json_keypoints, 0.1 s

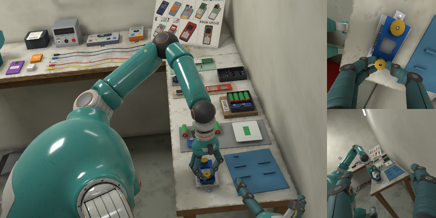R 442 -343 281, 31 95 -7, 85 -31 -42, 126, tips 0 -75 146, 12 74 147, -12 74 147. L 408 41 51, -1 -2 -100, 99 14 -1, 17, tips 0 17 145, 12 -19 147, -12 -16 146. Base. Camera 100 -1039 995, 15 84 -52, 97 -24 -11
{"right": {"points": [405.3, -456.4, 289.8, 379.8, -320.1, 312.2, 504.5, -365.0, 250.7], "thumb": [0.0, -74.9, 145.6], "index": [11.5, 73.6, 146.7], "middle": [-11.5, 73.6, 146.7]}, "left": {"points": [408.8, 42.9, 170.5, 426.4, 43.5, 50.4, 389.5, 38.3, 50.7], "thumb": [0.0, 17.0, 145.4], "index": [11.5, -18.5, 146.6], "middle": [-11.5, -16.1, 146.3]}, "base": [0.0, 0.0, 0.000]}

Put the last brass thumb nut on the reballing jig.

{"right": {"points": [405.3, -455.8, 290.3, 379.8, -319.5, 312.7, 504.5, -364.4, 251.3]}, "left": {"points": [408.4, 45.0, 169.5, 417.2, 39.0, 49.5, 396.8, 46.4, 49.6], "thumb": [0.0, 8.8, 142.4], "index": [11.5, -9.6, 143.6], "middle": [-11.5, -8.8, 144.1]}, "base": [-0.2, 0.1, 0.000]}
